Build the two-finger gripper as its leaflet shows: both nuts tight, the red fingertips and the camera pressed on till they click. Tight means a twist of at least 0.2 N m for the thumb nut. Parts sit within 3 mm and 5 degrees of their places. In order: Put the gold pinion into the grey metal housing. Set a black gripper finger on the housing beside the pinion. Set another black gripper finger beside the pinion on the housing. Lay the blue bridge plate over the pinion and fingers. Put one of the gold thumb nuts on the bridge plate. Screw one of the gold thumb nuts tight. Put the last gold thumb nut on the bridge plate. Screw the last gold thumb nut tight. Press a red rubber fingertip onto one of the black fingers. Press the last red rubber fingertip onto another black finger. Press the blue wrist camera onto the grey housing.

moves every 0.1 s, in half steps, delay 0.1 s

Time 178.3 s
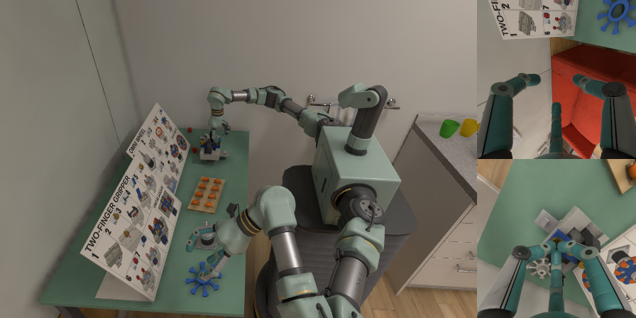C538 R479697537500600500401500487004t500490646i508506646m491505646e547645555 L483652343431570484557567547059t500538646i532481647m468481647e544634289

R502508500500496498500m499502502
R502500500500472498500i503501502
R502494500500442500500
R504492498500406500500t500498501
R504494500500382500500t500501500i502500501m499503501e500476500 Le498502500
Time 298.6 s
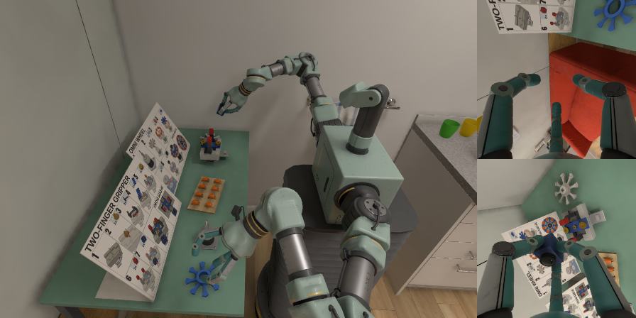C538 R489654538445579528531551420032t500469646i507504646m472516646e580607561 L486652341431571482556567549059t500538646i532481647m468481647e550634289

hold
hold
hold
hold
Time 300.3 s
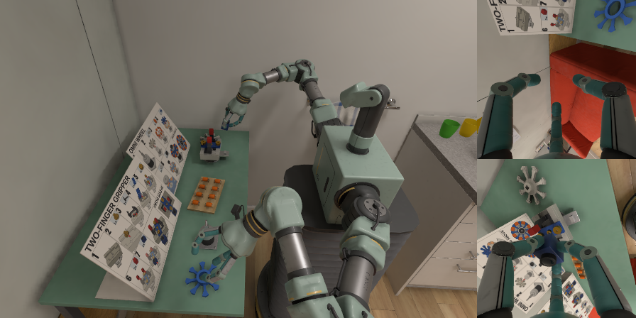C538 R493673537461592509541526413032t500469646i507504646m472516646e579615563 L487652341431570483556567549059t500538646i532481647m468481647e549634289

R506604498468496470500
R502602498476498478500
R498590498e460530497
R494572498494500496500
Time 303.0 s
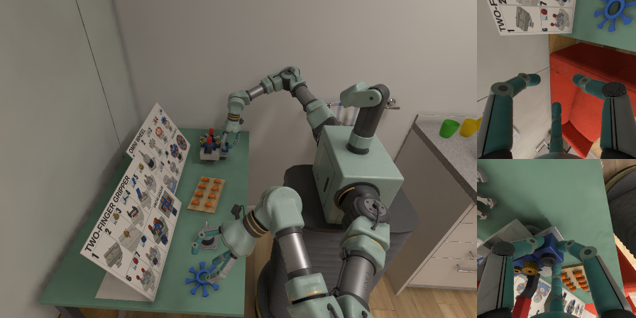C538 R492707537485598485546493411032t500469646i507504646m472516646e565624562 L486652341431570483556567549059t500538646i532481647m468481647e549634289

R504510500
R504510498
R502510498
R502512500
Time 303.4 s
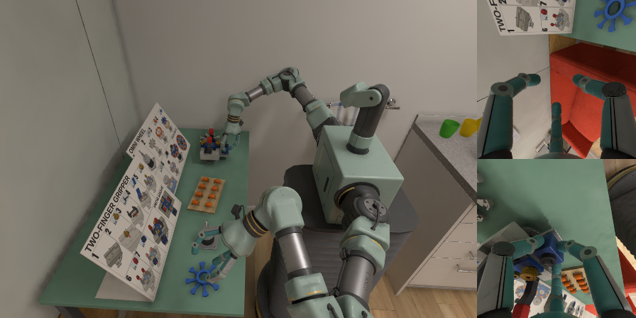C538 R492709537485598485546493411032t500469646i507504646m472516646e565625562 L487652341431570483556567549059t500538646i532481647m468481647e549634289

R502510500
R502504500
Rt499515495m514486494
hold
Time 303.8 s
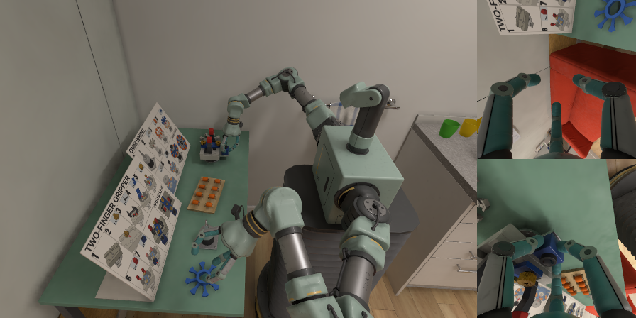C538 R492711537485598485546493411032t500469646i508504646m472516646e564625562 L486652341431570483556567549059t500538646i532481647m468481647e549634289

hold
R502500502502500500500
R502502502
R502504502502500498500
R502504502
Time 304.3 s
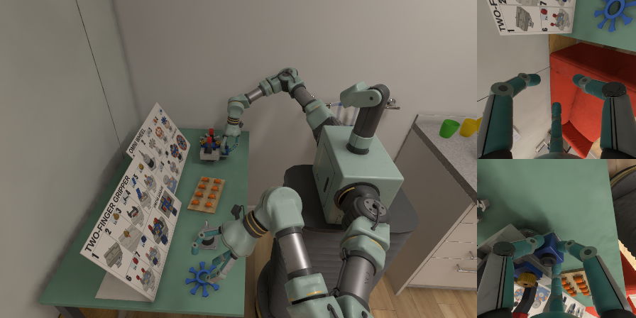C538 R492711537485598485546494411032t500469646i507504646m472516646e564625562 L487652341431570483556567549059t500538646i532481647m468481647e549634289

R502506502
R502508502
hold
hold
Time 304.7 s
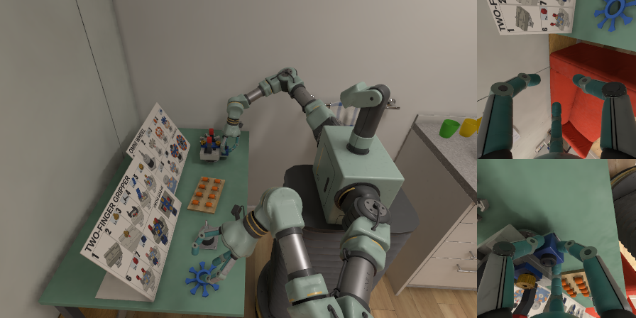C538 R492712537486598485546494412032t500469646i507504646m472516646e563625561 L487652341431570483556567549059t500538646i532481647m468481647e549634289

R504504504e492492495
R504500504e489488493
R504496502
R504492502
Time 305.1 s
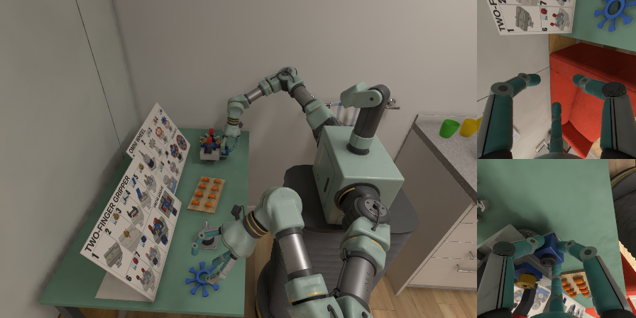C538 R492712537486598486546494412032t500470646i507504646m472517646e563624561 L486652341431571483556567549059t500538646i532481647m468481647e549634289

R504490502500500500500
hold
R502492502
hold
hold
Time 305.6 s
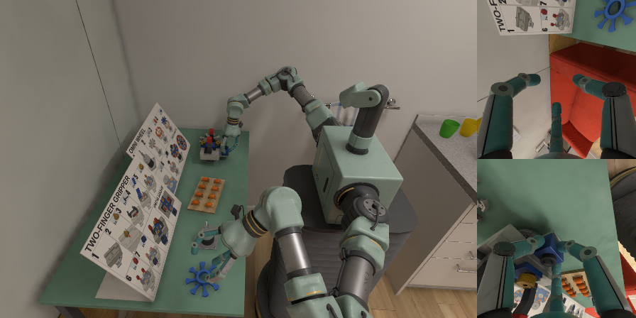C538 R492711537486598485546493412032t500470646i507504646m471517646e563623561 L486652341431570483556567549059t500538646i532481647m468481647e549634289

R502496500
Rt499514495i493494496m515486493
hold
hold
R502496500
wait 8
Rt500508498i496497498m509492497
Rt500501500i499500500m501499500
Rt500499500i501501500m499501500
R502498500t500498500i502501500m498501500
Rt500497500i504502500m497501500
Rt500493500i510505500m494503500
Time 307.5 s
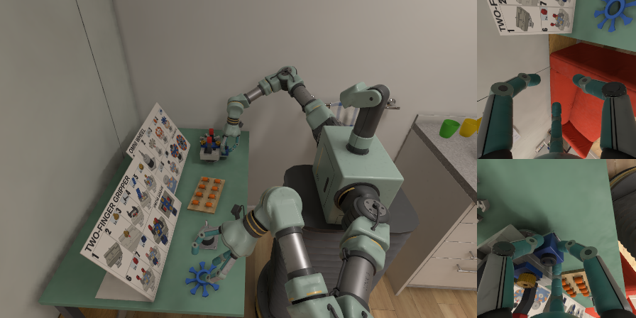C538 R492711537486598486546494412036t500468646i508505647m469519647e563623561 L487652341431570483556567549059t500538646i532481647m468481647e549634289

Rt500491500i518510500m492504500
Rt500495500i521512500m495502500
Rt500501500m499500500
Rm503498500
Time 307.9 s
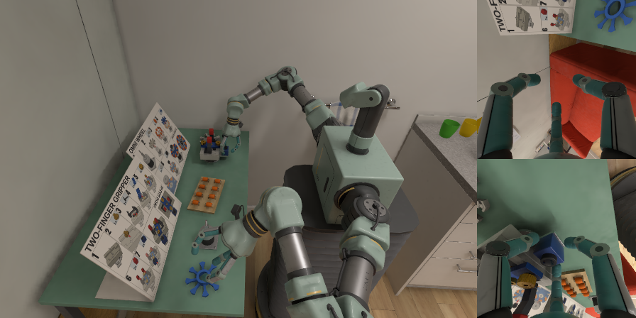C538 R492711537486598486546494412057t500460647i523514647m463522647e562623561 L486652341431570483556567549059t500538646i532481647m468481647e549634289

Rt500502500m505497500
hold
hold
hold
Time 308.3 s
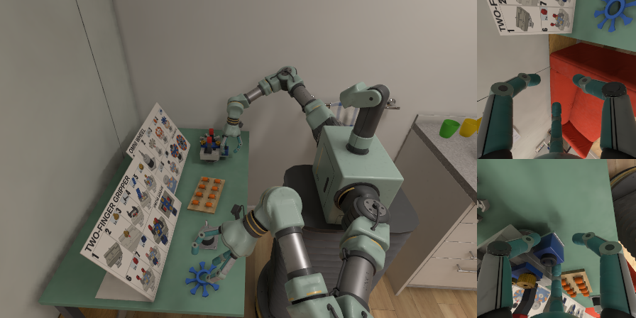C538 R492712537486598486546494412059t500462647i532519647m467519647e563623561 L487652341431570483556567549059t500538646i532481647m468481647e549634289

R506478500t500497500i503502500m498502500
R512454499502500502500t500490500i509505500m491505500
R521414488507494510500t500490500
R528384472513488519500
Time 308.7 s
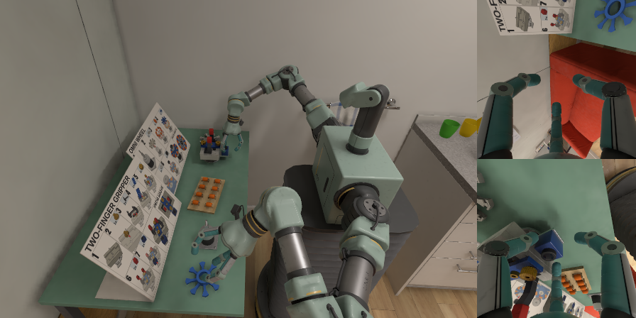C538 R492709537485598486546494412065t500459647i535520647m465520647e564622561 L486652341431571483556567549059t500538646i532481647m468481647e549634289

R521368452524478530500e559462506
R508368439533472540500
R495376434539468545500
R489382433543468545500
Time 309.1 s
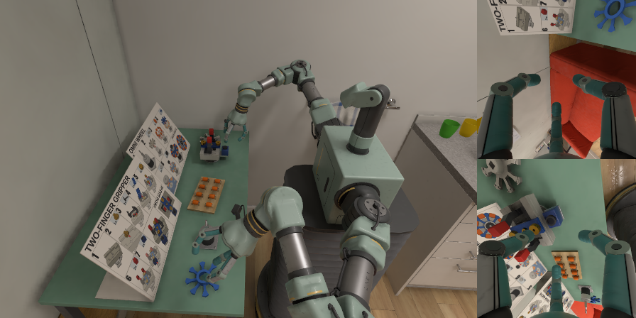C538 R495684529467594498557518420079t500452647i541524647m459524647e575616563 L487652341431570482556567549059t500538646i532481647m468481647e549634289

R489384433547470543500
R489384433549472541500
R492394438543478535500
R492410446534484526500
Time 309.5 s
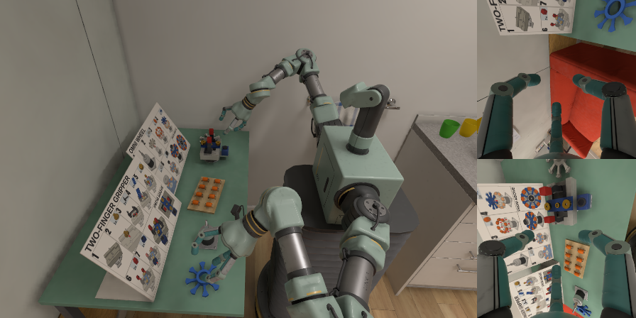C538 R492663517442580515560555442079t500452647i541524647m459524647e576602557 L486652341431571483556567549059t500538646i532481647m468481647e549634289

R495436462523490516500
R496458476515494509500
R499480490
hold
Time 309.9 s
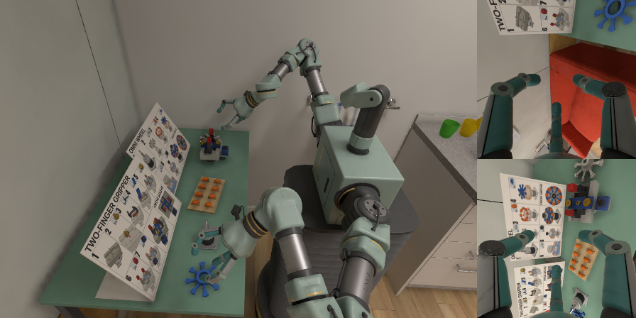C538 R491652511433571522557568454079t500452647i541524647m459524647e575590549 L487652341431570483556567549059t500538646i532481647m468481647e549634289

R502496502
hold
hold
hold
hold
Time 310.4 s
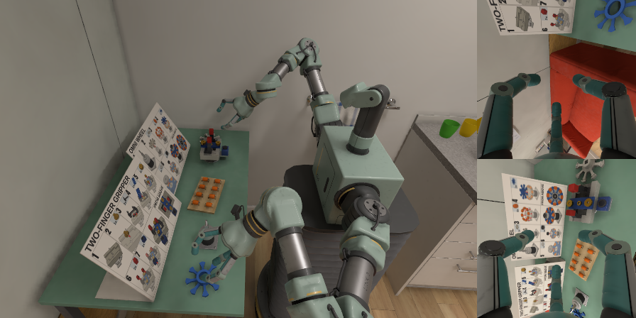C538 R490651511433571522557569455079t500452647i541524647m459524647e575589549 L487652341431570483556567549059t500538646i532481647m468481647e549634289

hold
R502500502
hold
hold
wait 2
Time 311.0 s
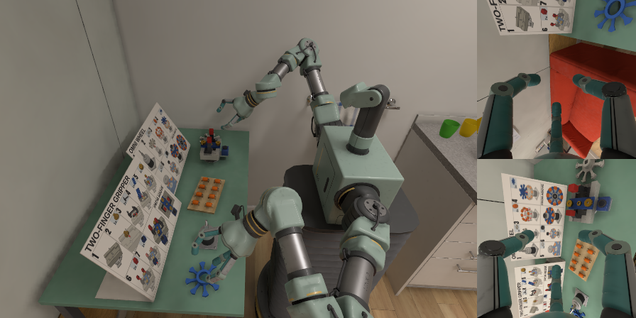C538 R490652511433571522557568455079t500452647i541524647m459524647e575589549 L487652341431570483556567549059t500538646i532481647m468481647e549634289

hold
hold
hold
hold
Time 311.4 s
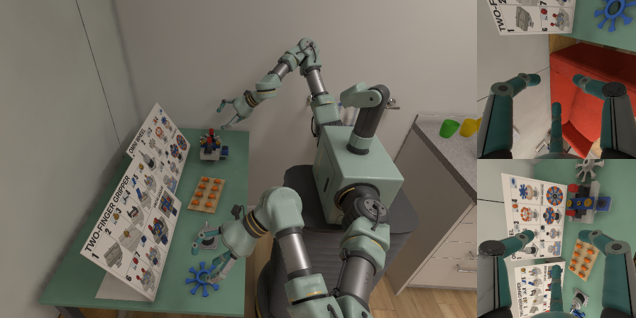C538 R490652511433571522557568455079t500452647i541524647m459524647e575589549 L487652341431570483556567549059t500538646i532481647m468481647e549634289

hold
hold
hold
hold
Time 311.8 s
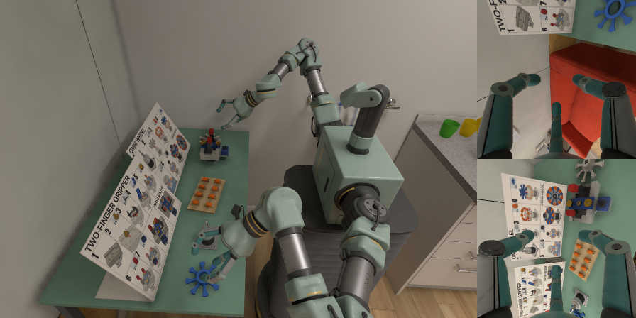C538 R490652511433571522557568455079t500452647i541524647m459524647e575589549 L487652341431570483556567549059t500538646i532481647m468481647e549634289

done
